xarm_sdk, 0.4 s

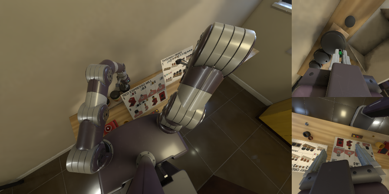R 241 -406 399, 0 0 -100, -53 85 0, 94. L 516 -58 208, 0 0 -100, -79 -61 -1, 12. Base. Camera 0 -28 934, 42 -18 -89, -40 -91 0
right.set_servo_cartesian([241.4, -406.1, 398.7, -179.8, 0.0, -147.7])
right.set_gripper_position(850)
left.set_servo_cartesian([515.7, -58.3, 208.1, -179.7, -0.1, -52.5])
left.set_gripper_position(113)
base.move(0.0, 0.0, 0.0)

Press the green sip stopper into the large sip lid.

right.set_servo_cartesian([241.6, -406.2, 398.7, -179.7, -0.1, -147.7])
left.set_servo_cartesian([513.6, -55.0, 202.1, -179.7, 0.0, -52.5])
left.set_gripper_position(0)
base.move(0.0, 0.1, 0.0)
